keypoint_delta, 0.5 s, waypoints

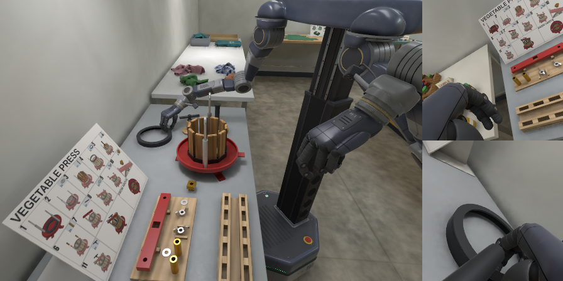R -233 646 1080, -23 95 -21, -71 -31 -63, 13, tips 15 30 124, 24 57 126, 6 58 125, -10 41 65, -22 39 59. L 221 303 356, 0 100 0, 98 0 20, 23, tips 15 -28 124, 24 -66 126, 7 -66 125, -10 -40 66, -21 -39 60. Base. Camera 666, 1 55 83, 100 -1 0

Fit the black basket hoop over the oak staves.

R500476500491495493509503509t502520493i497487496m499491496r500500495l501501496 L500500500504500501495500499t500500500i500500500m500500500r500500500l500500500 B500500500
